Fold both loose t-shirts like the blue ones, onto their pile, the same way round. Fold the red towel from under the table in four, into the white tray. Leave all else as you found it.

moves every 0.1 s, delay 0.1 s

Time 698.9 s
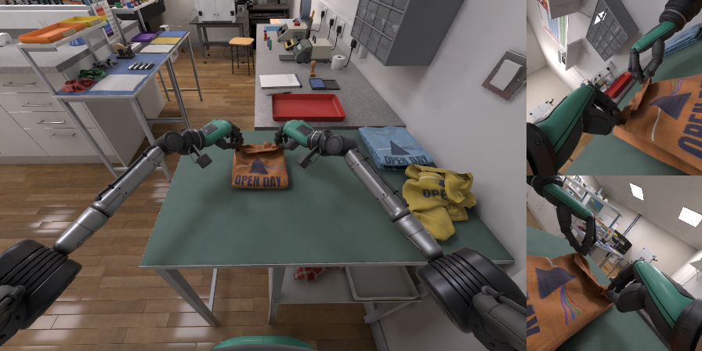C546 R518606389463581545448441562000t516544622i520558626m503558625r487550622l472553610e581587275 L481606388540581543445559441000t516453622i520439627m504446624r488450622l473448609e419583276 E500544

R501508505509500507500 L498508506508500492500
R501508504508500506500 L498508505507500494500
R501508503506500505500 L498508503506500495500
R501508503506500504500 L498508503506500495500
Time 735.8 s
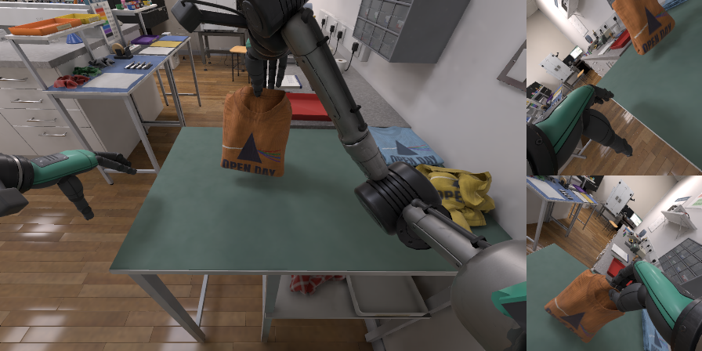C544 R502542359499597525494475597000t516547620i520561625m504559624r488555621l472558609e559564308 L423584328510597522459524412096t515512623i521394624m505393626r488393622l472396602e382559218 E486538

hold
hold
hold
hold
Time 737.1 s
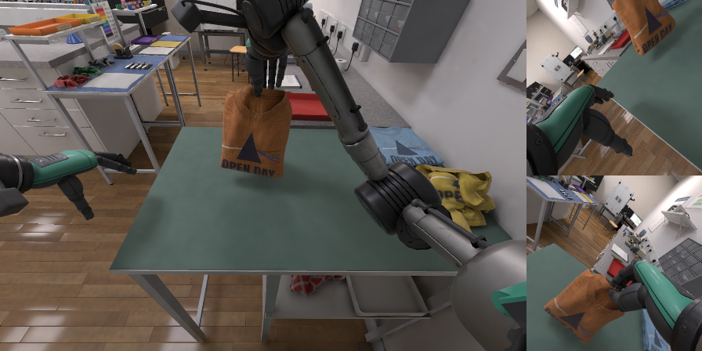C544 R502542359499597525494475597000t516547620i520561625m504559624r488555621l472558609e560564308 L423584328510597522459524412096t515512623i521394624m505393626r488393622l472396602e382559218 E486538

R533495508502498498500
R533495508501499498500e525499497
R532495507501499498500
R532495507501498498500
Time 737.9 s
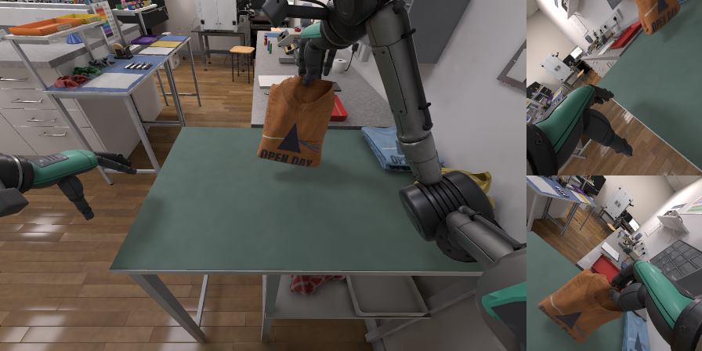C544 R529538367503596529488471595000t516547620i520561625m504557623r488555621l472558609e579565305 L423584328510597522459524412096t515512623i521394624m505393626r488393622l472396602e382559218 E486538

R530496505501499498500
R530497505501499498500
R530497506501499498500m501496499
R530497506501499498500
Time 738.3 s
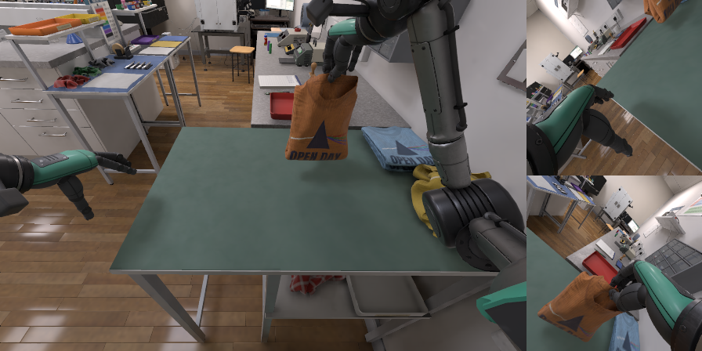C544 R544537370505595531485470594000t516548620i521560625m504556623r488555621l472557609e588565300 L423584328510597522459524412096t515512623i521394624m505393626r488393622l472396602e382559218 E486538

R530497505501499498500r500499500
R530497505t503519490m500496498
R530497506500499498500
R530496506501499498500
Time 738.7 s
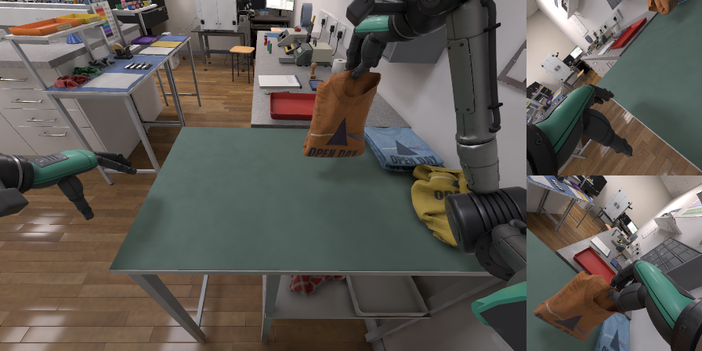C544 R556536372507595532483469594000t516547621i521560625m505556624r488554621l472557609e593565298 L423584328510597522459524412096t515512623i521394624m504393626r488393622l472396602e382559218 E486538

R530496505501499498500l500499500
R528497505
R518498503501500499500
hold
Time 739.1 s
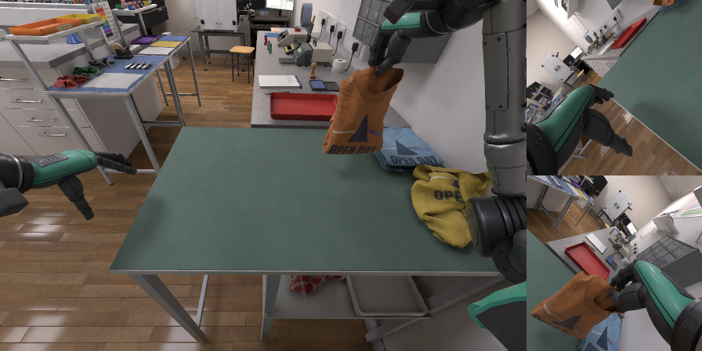C544 R570535375509594533481469593000t516548621i521560625m504556623r488554621l472556609e599564294 L423584328510597522459524412096t515512623i521394624m505393626r488393622l472396602e382559218 E486538

hold
hold
hold
hold
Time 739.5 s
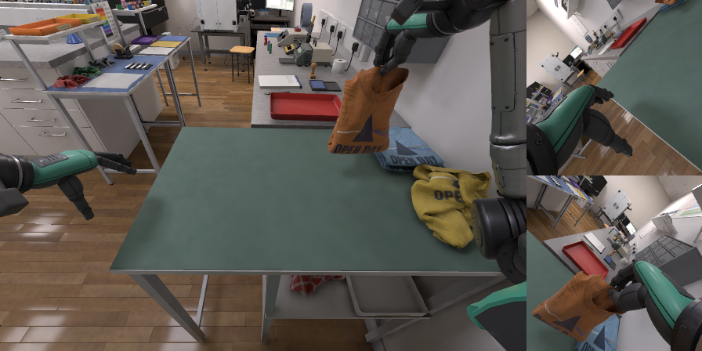C544 R570535375509594533481469593000t516548621i521560625m504556623r488554621l472556609e599564294 L423584328510597522459524412096t515512623i521394624m505393626r488393622l472396602e382559218 E486538

hold
R500499500e487506506
Re476512510
Re473512510
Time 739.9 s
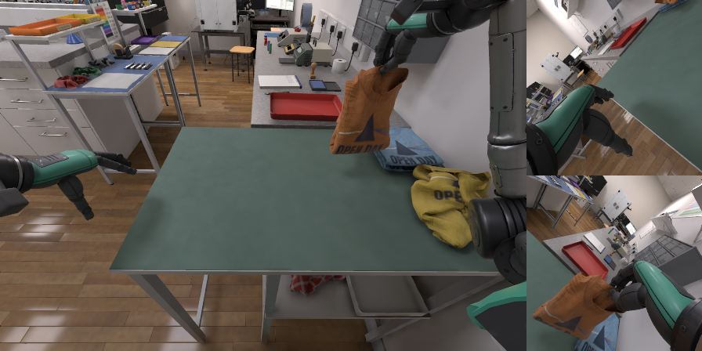C544 R570534375509594534481469593000t516548621i521560625m504556623r488554621l472556609e594567296 L423584328510597522459524412096t515512623i521394624m505393626r488393622l472396602e382559218 E486538

Re474510509
hold
hold
hold
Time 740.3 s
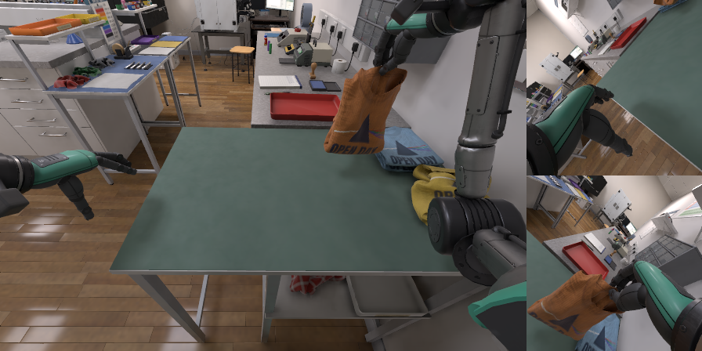C544 R570535375509594533481469593000t516548621i521560625m504556623r488554621l472556609e588569298 L423584328510597522459524412096t515512623i521394624m505393626r488393622l472396602e382559218 E486538

hold
hold
hold
hold
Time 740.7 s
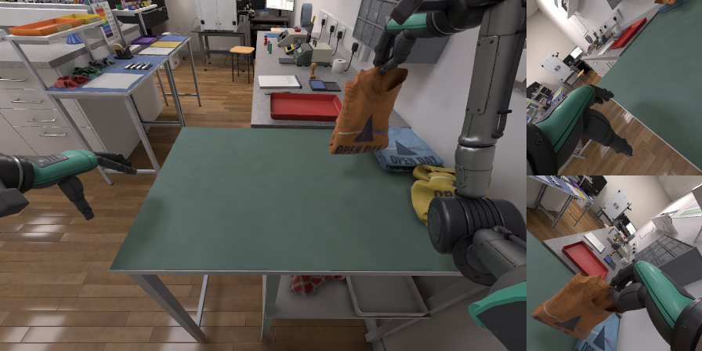C544 R570535375509594533481469593000t516548621i521560625m504556623r488554621l472556609e588569298 L423584328510597522459524412096t515512623i521394624m505393626r488393622l472396602e382559218 E486538

hold
hold
hold
hold
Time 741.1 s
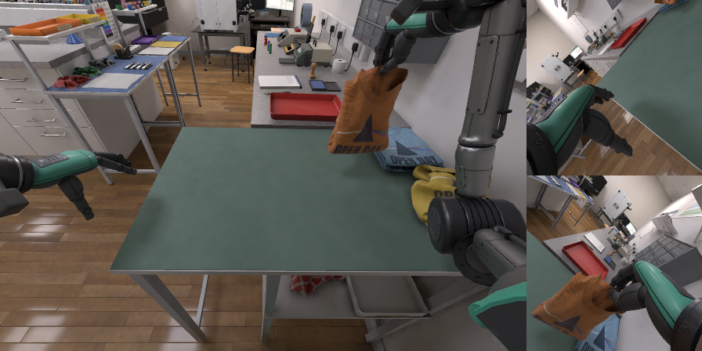C544 R570535375509594533481469593000t516548621i521560625m504556623r488554621l472556609e588569298 L423584328510597522459524412096t515512623i521394624m505393626r488393622l472396602e382559218 E486538

hold
hold
hold
hold
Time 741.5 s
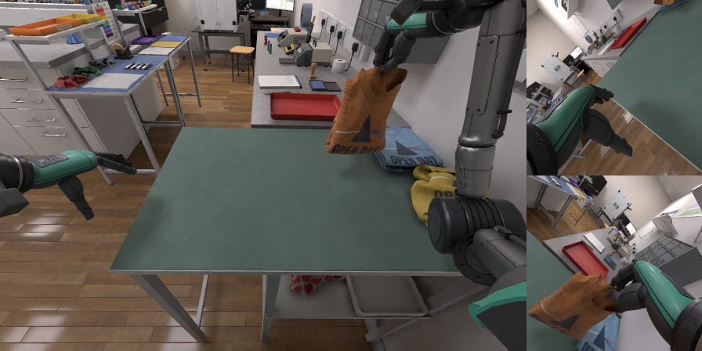C544 R570535375509594533481469593000t516548621i521560625m504556623r488554621l472556609e588569298 L423584328510597522459524412096t515512623i521394624m504393626r488393622l472396602e382559218 E486538

hold
hold
hold
hold
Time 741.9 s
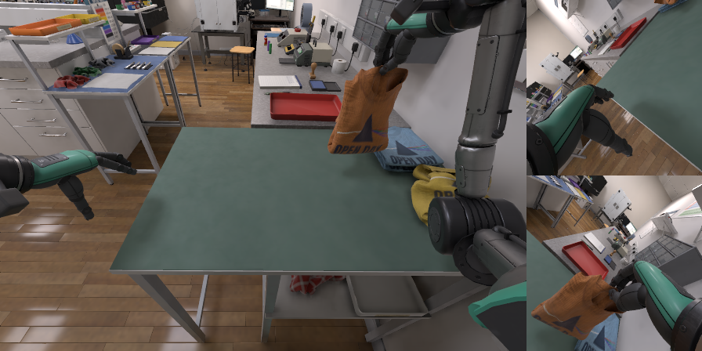C544 R570535375509594533481469593000t516548621i521560625m504556623r488554621l472556609e588569298 L423584328510597522459524412096t515512623i521394624m505393626r488393622l472396602e382559218 E486538

hold
hold
hold
hold
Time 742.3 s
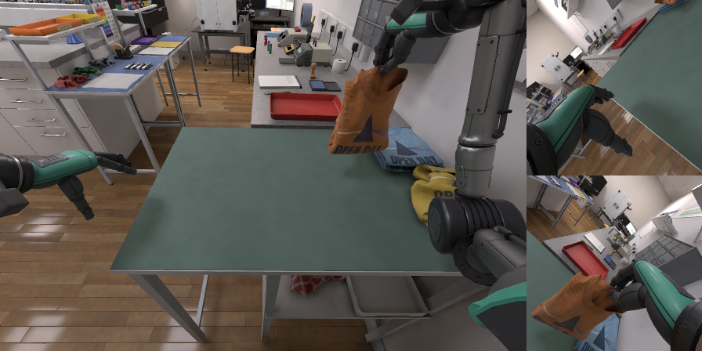C544 R570535375509594533481469593000t516548621i521560625m504556623r488554621l472556609e588569298 L423584328510597522459524412096t515512623i521394624m505393626r488393622l472396602e382559218 E486538

hold
hold
hold
hold
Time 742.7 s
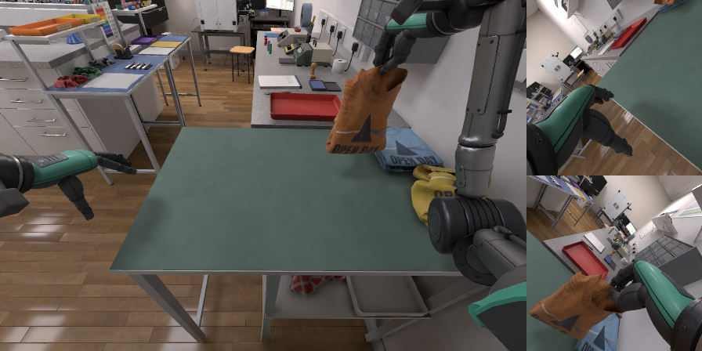C544 R570535375509594533481469593000t516548621i521560625m504556623r488554621l472556609e588569298 L423584328510597522459524412096t515512623i521394624m505393626r488393622l472396602e382559218 E486538

hold
hold
R512499500500500499500
R525499500
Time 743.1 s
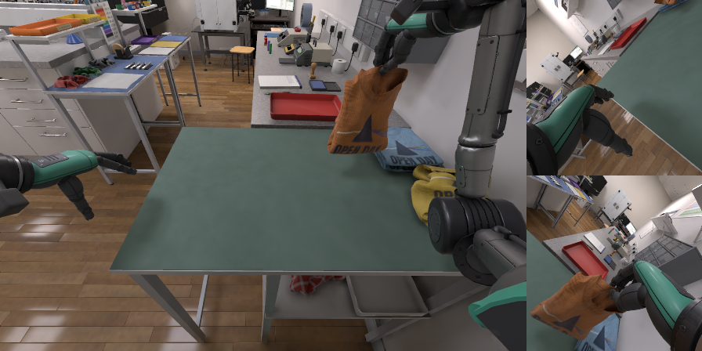C544 R570535375509594533481469593000t516548621i521560625m504556623r488554621l472556609e588569298 L423584328510597522459524412096t515512623i521394624m505393626r488393622l472396602e382559218 E486538

R530499500500499499500
R530500501500499499500
R530499501500499499500e507498496
R529499501500500498500
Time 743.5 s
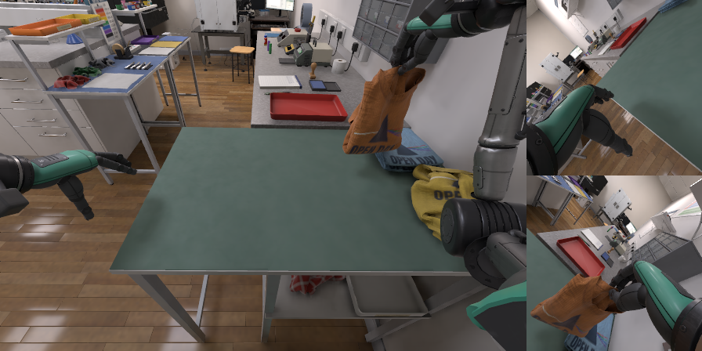C544 R582534375510594534479469593000t516548621i521560625m504556623r488554621l472556609e592569296 L423584328510597522459524412096t515512623i521394624m505393626r488393622l472396602e382559218 E486538

R528499501500500498500
R529499500
R530499500500500499500
R529499500500500498500
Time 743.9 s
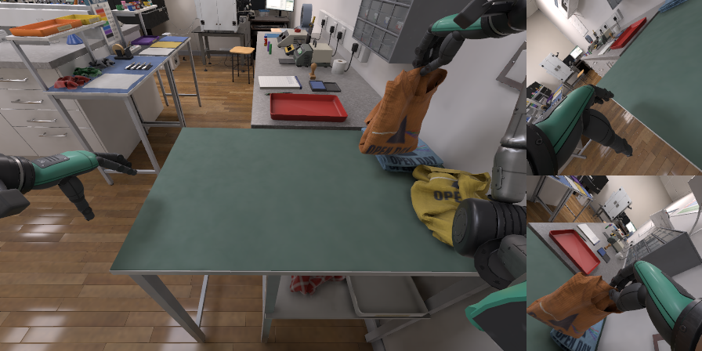C544 R597534376512593534478470593000t516548621i521560625m504556623r488554621l472556609e597567294 L423584328510597522459524412096t515512623i521394624m505393626r488393622l472396602e382559218 E486538

R523499500
R518499500
R516500499
R517500499
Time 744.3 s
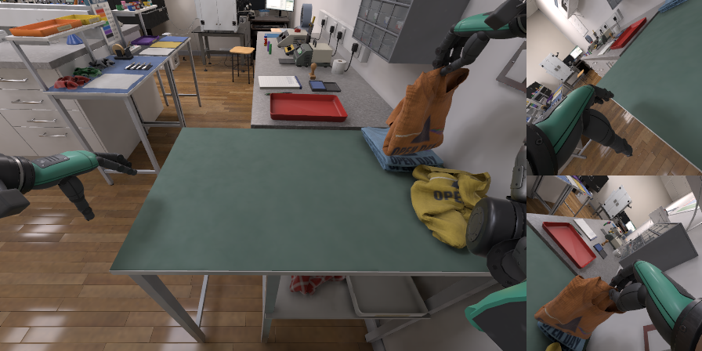C544 R607535376513593533478470593000t516548621i521560625m504556623r488554621l472556609e600566293 L423584328510597522459524412096t515512623i521394624m505393626r488393622l472396602e382559218 E486538

R517499499499500500500
R516499499
R516499499
R515499499
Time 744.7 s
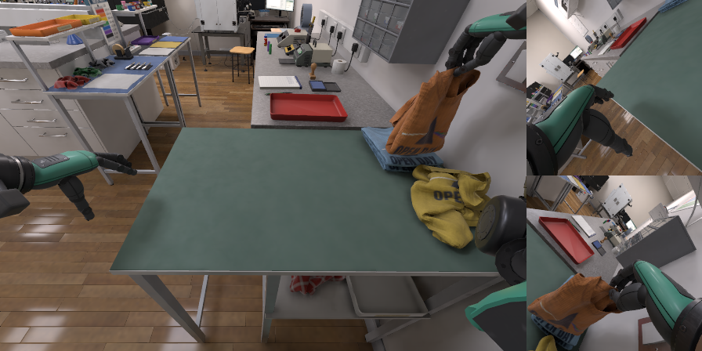C544 R613535376513594533478471593000t516548621i521560625m504556623r488554621l472556609e601564292 L423584328510597522459524412096t515512623i521394624m505393626r488393622l472396602e382559218 E486538

R509499499
hold
hold
hold
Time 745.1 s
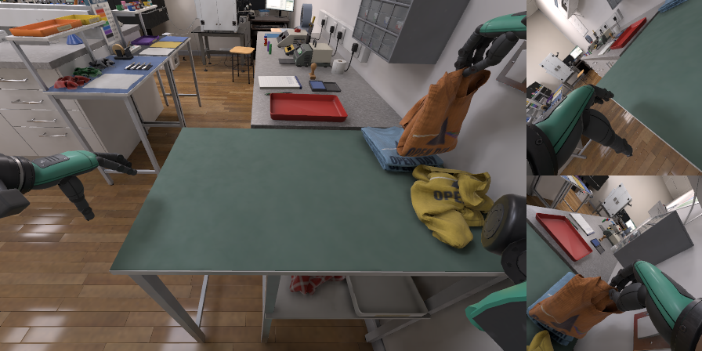C544 R617534375513594533478471593000t516548621i521560625m504556623r488554621l472556609e603563292 L423584328510597522459524412096t515512623i521394624m505393626r488393622l472396602e382559218 E486538

R500500500 E499499
E484495
E455488
E423480
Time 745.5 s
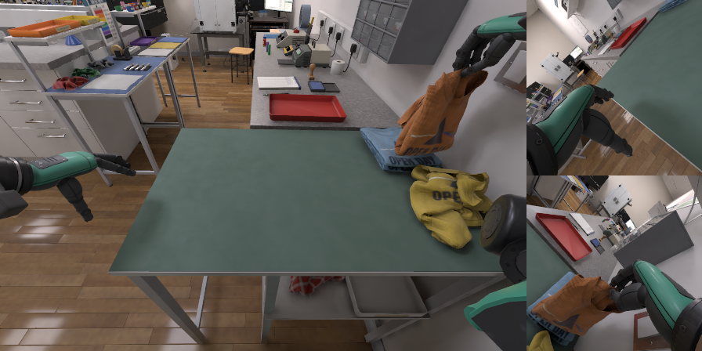C543 R615535377513594533476471593000t516548621i521560625m504556623r488554621l472556609e602563293 L422584327510597522461524411096t515512623i521394624m505393626r488393622l472396602e382559216 E485538

E402475
E401475
E422480
E454488
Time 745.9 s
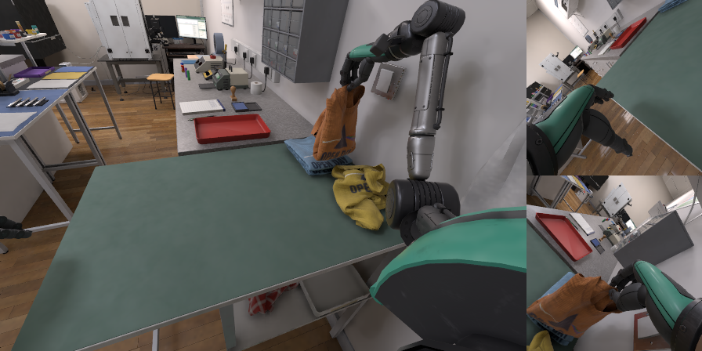C536 R547537408499594535441471575000t516548621i521560625m504556623r488554621l472556609e568566326 L390587284500597524499524403096t515512623i521394624m505393626r488393622l472396602e398562167 E461532

hold
hold
hold
hold
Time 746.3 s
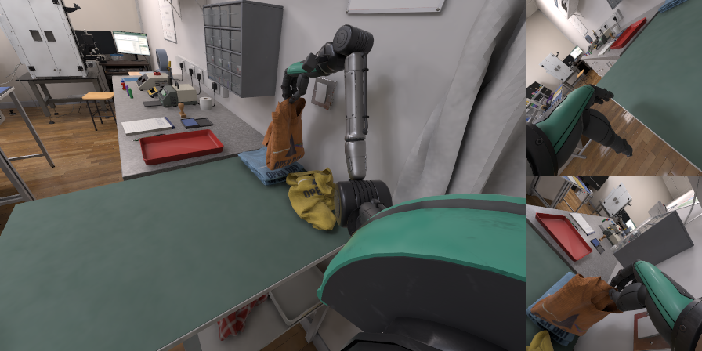C534 R527538411495594535433471568000t516548621i521560625m504556623r488554621l472556609e557566332 L384588271497597524510524404096t515512623i521394624m505393626r488393622l472396602e405563156 E455530

hold
hold
hold
hold
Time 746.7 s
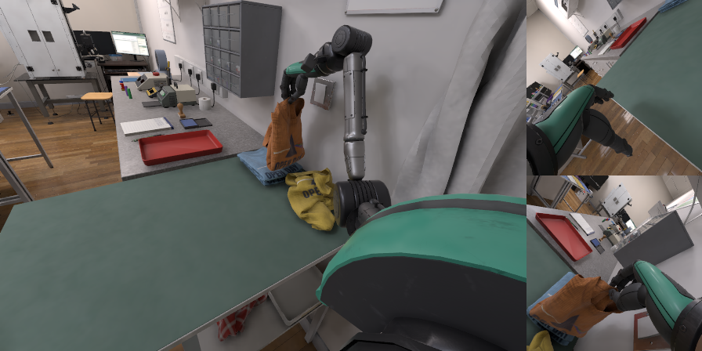C534 R526538411495594535433471568000t516548621i521560625m504556623r488554621l472556609e557566332 L384588271497597524510524404096t515512623i521394624m505393626r488393622l472396602e405563156 E455530

hold
hold
hold
hold
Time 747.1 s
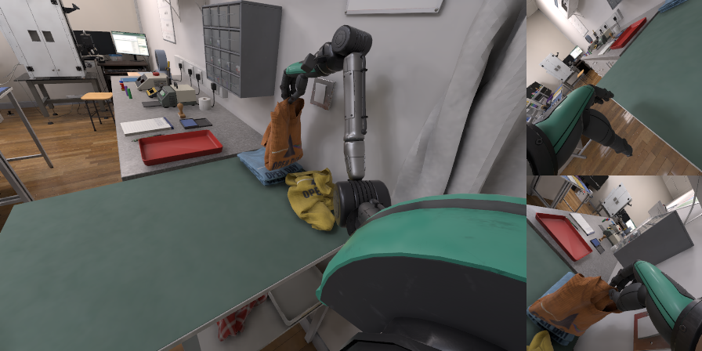C534 R526538411495594535433471568000t516548621i521560625m504556623r488554621l472556609e557566332 L384588271497597524510524404096t515512623i521394624m505393626r488393622l472396602e405563156 E455530

hold
hold
hold
hold
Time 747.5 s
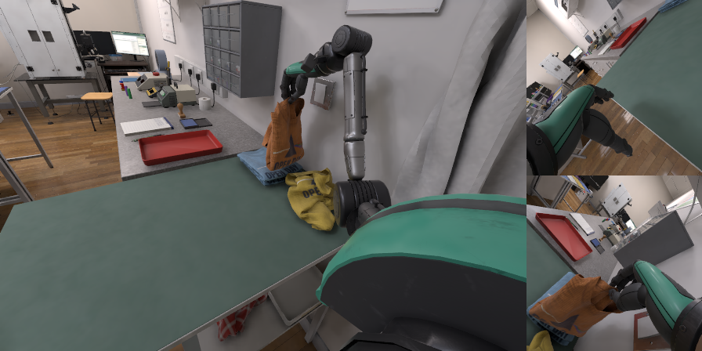C534 R526538411495594535433471568000t516548621i521560625m504556623r488554621l472556609e557566332 L384588271497597524510524404096t515512623i521394624m505393626r488393622l472396602e405563156 E455530

hold
hold
hold
hold
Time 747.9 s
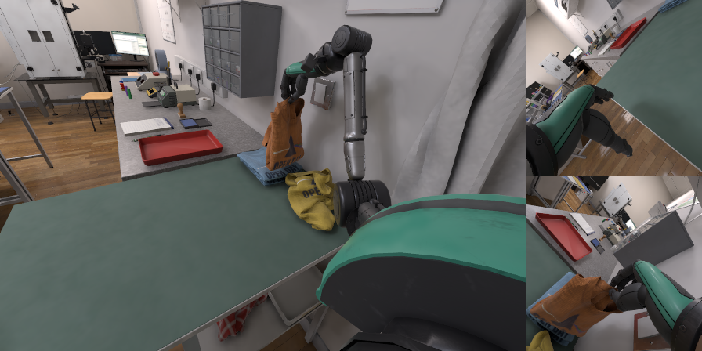C534 R526538411495594535433471568000t516548621i521560625m504556623r488554621l472556609e557566332 L384588271497597524510524404096t515512623i521394624m505393626r488393622l472396602e405563156 E455530

hold
hold
R499499498 L501499501t500499500i500501500m499501500r500501500
R491499492 L502496505501503500500t500494501i500506501m499507499r500506500l500504502
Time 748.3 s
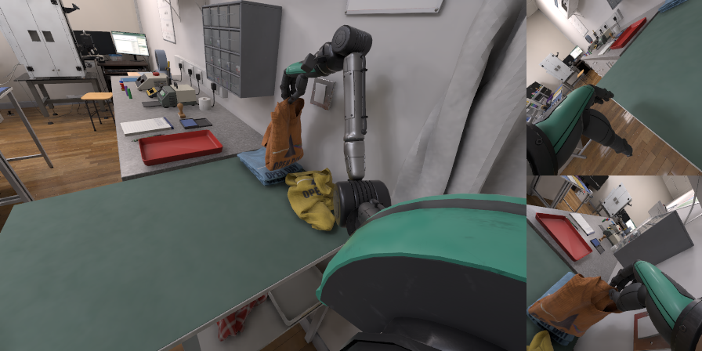C534 R526538411495594535433471568000t516548621i521560625m504556623r488554621l472556609e557566332 L384587271497597524510524404096t515512623i521394624m504393626r488393622l472396602e405563156 E455530

R483500485499500501500 L504492510503507500500t499489501i500511501m500512500r500512500l501509505
R479500482 L505490512503508500500t499485501i500514501m500512500r500511500
R479499482500500501500 L505490512503508500500t500487500i500513500m500512500r500511500
R479499482500500502500 L506490512503508499500t500488500i500512500m500512500r500511500l500507503
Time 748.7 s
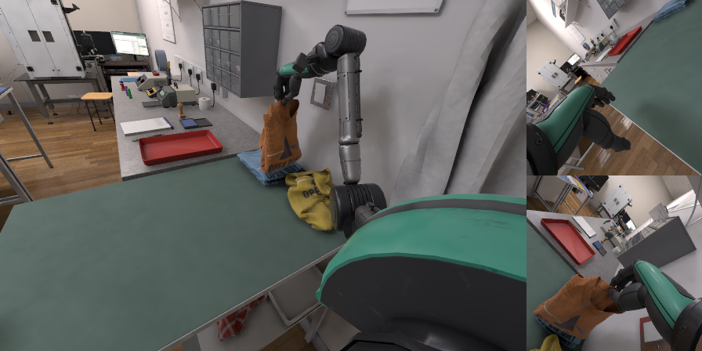C534 R520538406494594534433471569000t516548621i521560625m504556623r488554621l472556609e555569331 L386585275499596527503527404081t515501624i521406625m504404625r488404622l472403606e405565159 E455530

R480500482 L505490513503508499500t500494500i500511500m500512500r500511500l500511503
R480500482499500501500 L505490513502508500500t500493500i500505500m500505500r500510500l500511502
R479499482499500502500e488506499 L505490512502508500500t500495500i500503500m500505500r500505500l500505500
R479499482 L506490512503508500500r500503500l500503500
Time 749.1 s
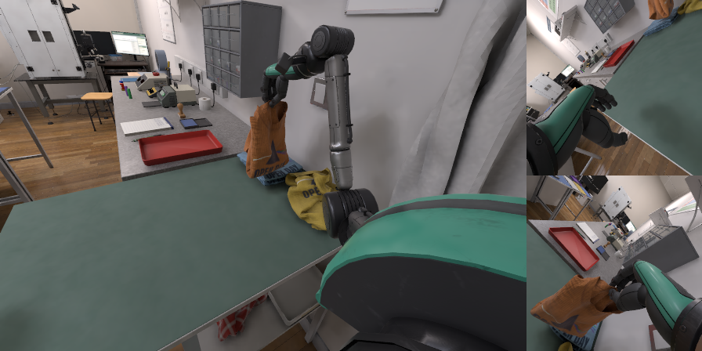C534 R511538398492594534434470569000t516548621i521560625m504556623r488554621l472556609e552572330 L388580280504595530491531405056t515490624i521419625m504418625r488417622l473415610e403568166 E455530

R479500482499500501500 L505491512503508500500t500496500i500504500m500502500l500502500
R480499482499500501500 L505490513503508500500t500499500i500501500m500501500
R480499482499500502500 L506490513503508499500
R479499482 L505490512503508499500
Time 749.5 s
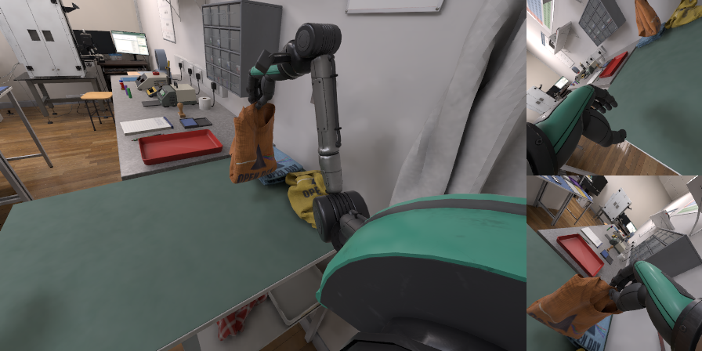C534 R502537390491594533435469569000t516548621i521560625m504556623r488554621l472556609e548573329 L391576286508594534479535408049t515485624i521422625m504420625r488420622l473418609e402570174 E455530

R479500482500500501500 L505491512503508500500t500498500i500502500m500503500r500503500l500502500
R480502479500500502500 L505493513502507500500t500497500m500501500l500503500
R480503477 L505496513501507499500t500491499i500505499m500502499
R480503476500500502500 L505497512501507499500t500499500i500501500m500501500
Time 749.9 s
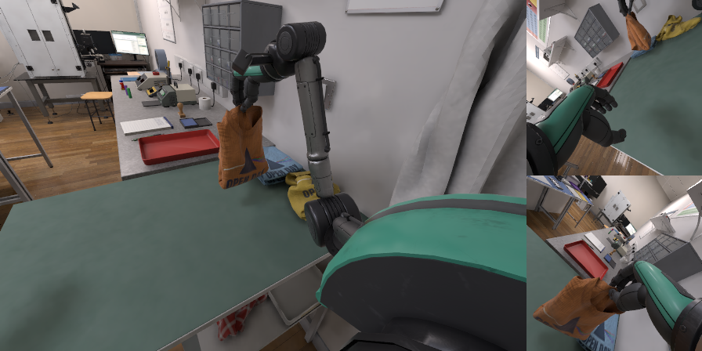C534 R493538382488594533436467569000t516548621i521560625m504556623r488554621l472556609e544575328 L393572292513592536469538413047t515484624i521423626m504422625r488422622l473420609e401571182 E455530

R480503476500500502500 L505497512502507499500t500494500i500504500m500503500
R481503476500500502500 L505497512502507499500t500503500i500499500m500501500
R481503476501499502500 L505497513502507500500
R480504475 L505497513501507500500t500504500
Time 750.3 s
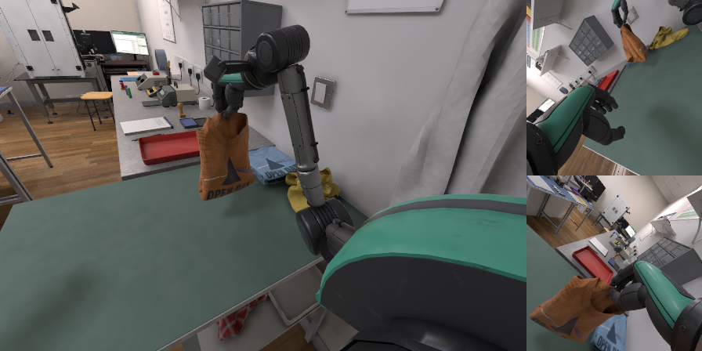C534 R484539371486593533437465570000t516548621i521560625m504556623r488554621l472556609e540578326 L396571297518591536460541418039t515479624i521426625m504424625r488423622l472421609e401571190 E455530

R480504475500500501500 L506497513501507499500
R481503476500500502500 L506497513501507499500
R481503476 L505497512501507499500
R480503476500499502500 L505497512502507499500
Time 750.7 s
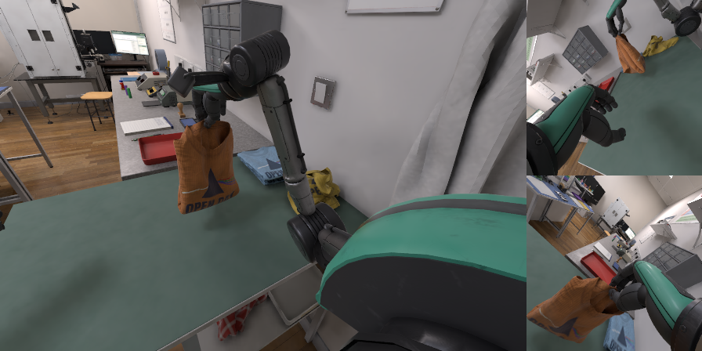C534 R475541361483592534438463569000t516548621i521560625m504556623r488554621l472556609e536580324 L398570303523591535452542423044t515483624i521424625m504424625r488423622l472421609e401570199 E455530

R480503476500500502500 L505498513502507499500
R480503476501500502500 L505497513501507500500
R480503476501500502500 L505497513501507500500
R481503475500500502500 L505497513502506499500
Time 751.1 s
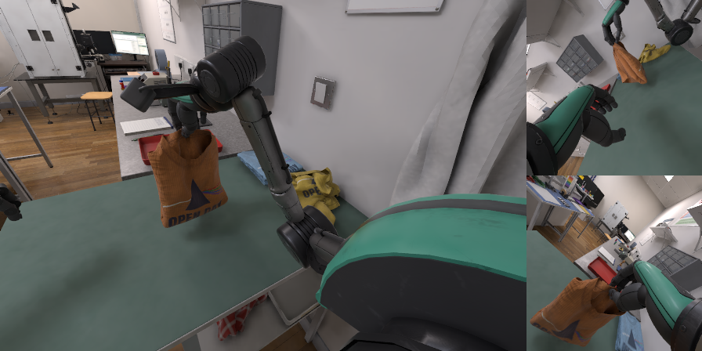C534 R466543350481592535438461568000t516548620i521560625m504556623r488554621l472556609e531582323 L400569309528590534444544430044t515483624i521424625m504424625r488423622l472421609e402568207 E455530

R481504475500499502500 L505497513502506499500
R481504476 L505497512501507499500
R482503478500500502500 L505497511501507499500
R489501486 L503498507501504500500
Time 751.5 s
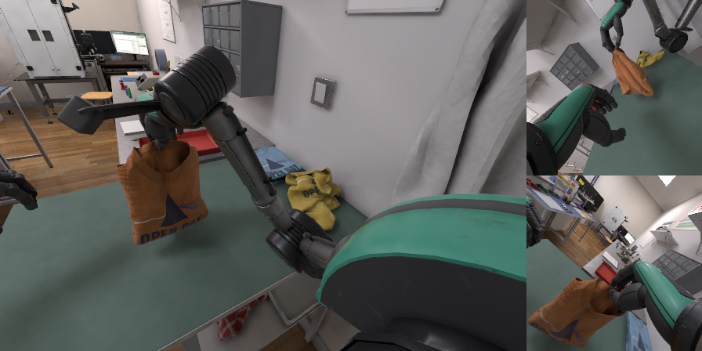C534 R458544339479591535439459568000t516548620i521560625m504556623r488554621l472556609e525582320 L403568315533588533438547437044t515483624i521424625m504424625r488423622l472421609e404565216 E455530

R496500495
hold
L501500500
hold
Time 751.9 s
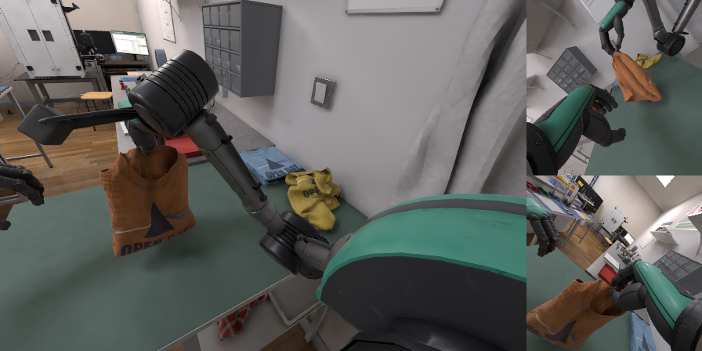C534 R455545336477591535440458568000t516548620i521560625m504556623r488554621l472556609e523582319 L404567316534588533436547439044t515483624i521424625m504424625r488423622l472421609e405564219 E455530

hold
hold
R500500499501500500500 E514501
E542503
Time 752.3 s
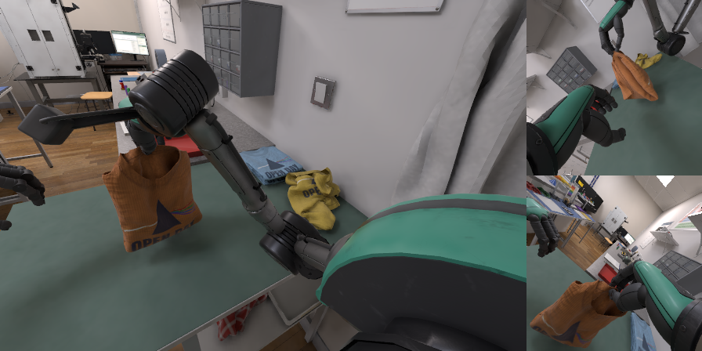C534 R455545336477591535440458568000t516548620i521560625m504556623r488554621l472556609e523582319 L404568316534588533436547439044t515483624i521424625m504424625r488423622l472421609e405564219 E455530

R501499500 E574505
E596506
E599506
E581505
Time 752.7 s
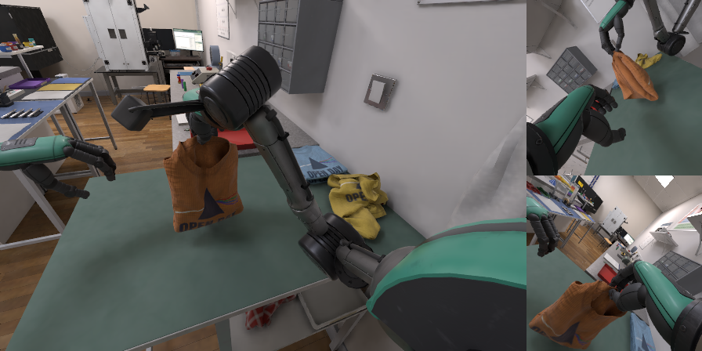C536 R483544345487590541459458581000t516548620i521560625m504556623r488554621l472556609e545582312 L429567339541588523423547457044t515483624i521424625m504424625r488423622l472421609e406563244 E470531

E550503
hold
hold
hold
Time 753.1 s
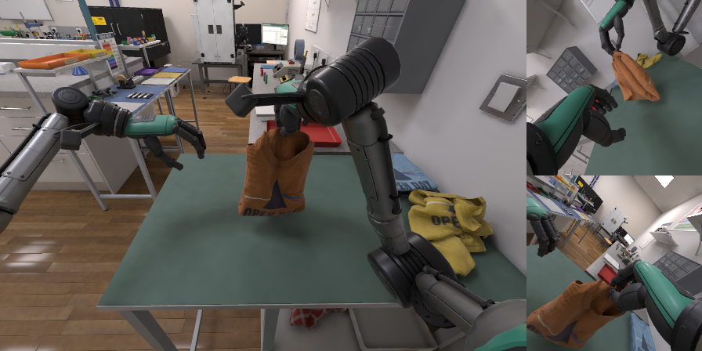C537 R516544346499590543482458589000t516548620i521560625m504556623r488554621l472556609e567581298 L462566355546588511414547480044t515483624i521424625m504424625r488423622l472421609e414563271 E486532

hold
hold
hold
hold
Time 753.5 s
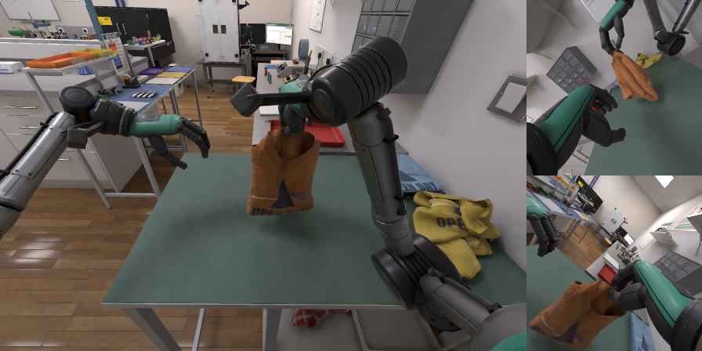C537 R517544346499590543483458589000t516548620i521560625m504556623r488554621l472556609e567581297 L463566356546588511414547481044t515483624i521424625m504424625r488423622l472421609e414563271 E486532

hold
hold
hold
hold
